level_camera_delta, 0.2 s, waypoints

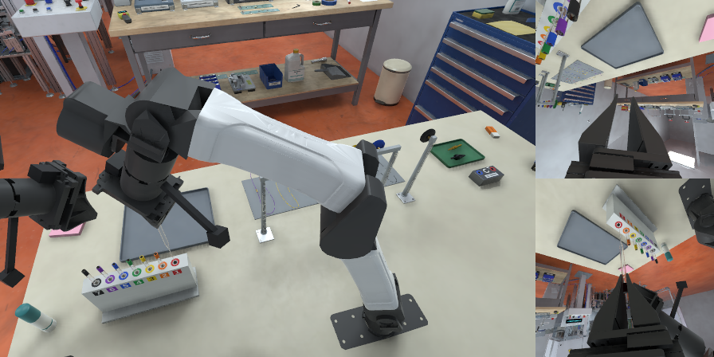R -185 393 280, -48 86 18, -35 0 -94, 6. L -346 436 330, 31 68 67, -87 -9 49, 22. Camera 647, 0 72 70, 100 0 0

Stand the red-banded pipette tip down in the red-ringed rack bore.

R498505501500500499499
